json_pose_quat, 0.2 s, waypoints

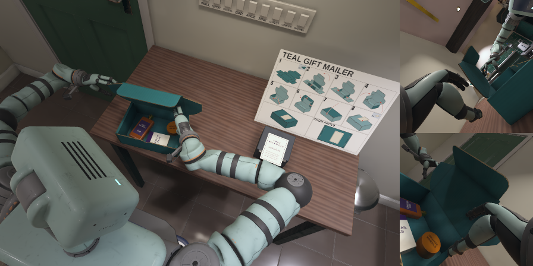R 515 14 915, 47 35 -81, 64 50 59, 74, tips 12 -2 106, 17 85 106, 4 85 105. L 544 308 920, 16 -78 -60, -12 59 -80, 55, tips 12 -5 104, 18 -73 105, 3 -73 106. Base. Camera 91 -223 1686, 46 17 -87, 38 -93 2
{"right": {"position": [0.515, 0.014, 0.915], "rotation": [0.142, 0.419, 0.853, 0.276], "gripper": 0.074, "thumb": [0.012, -0.002, 0.106], "index": [0.017, 0.085, 0.106], "middle": [0.004, 0.085, 0.105]}, "left": {"position": [0.544, 0.308, 0.920], "rotation": [0.044, -0.089, 0.891, -0.443], "gripper": 0.055, "thumb": [0.012, -0.005, 0.104], "index": [0.018, -0.073, 0.105], "middle": [0.003, -0.073, 0.106]}, "base": [0.000, 0.000, 0.000]}

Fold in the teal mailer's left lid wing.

{"right": {"position": [0.519, 0.015, 0.904], "rotation": [0.147, 0.419, 0.850, 0.284], "gripper": 0.080, "thumb": [0.013, -0.010, 0.103]}, "left": {"position": [0.538, 0.306, 0.919], "rotation": [0.044, -0.091, 0.891, -0.443], "thumb": [0.012, -0.005, 0.103]}}
